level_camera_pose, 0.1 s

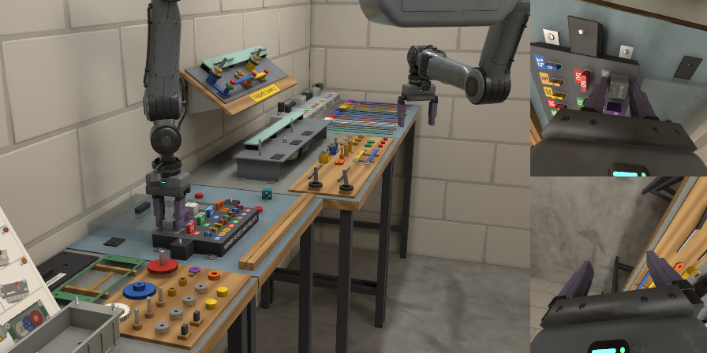R 486 434 2040, 0 100 0, -98 0 -21, 94. L -230 555 1459, 1 100 -1, -94 1 33, 42. Base. Camera 610, 0 29 96, 100 0 0
R621609760500600500402500479094 L443639615501600499406501533042 B500500500

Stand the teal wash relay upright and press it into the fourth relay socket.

R622609760
